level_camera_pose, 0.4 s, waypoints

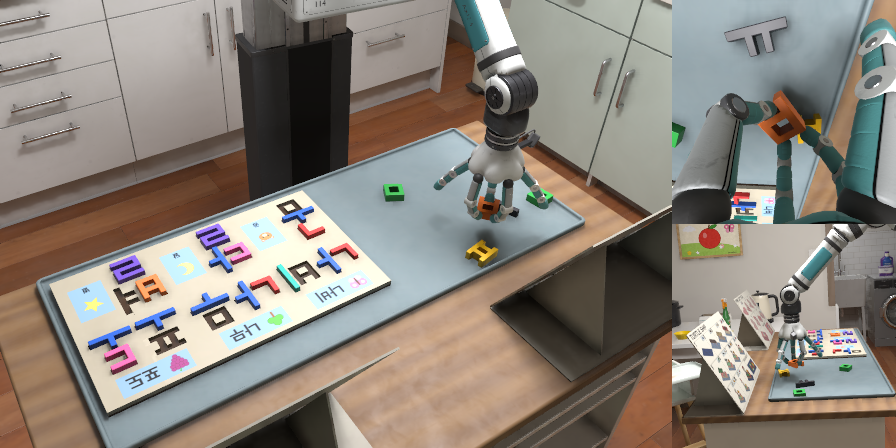R 306 819 1025, 0 100 0, -28 0 -96, 38, tips 0 -27 147, 103 -34 137, 16 23 146, -15 22 147, -102 -33 138. Base. Camera 1698, 1 65 76, 100 -1 0
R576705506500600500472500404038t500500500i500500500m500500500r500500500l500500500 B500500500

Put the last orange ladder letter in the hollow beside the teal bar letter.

R547705496500600500414500449023t500503498m500498499r501497499
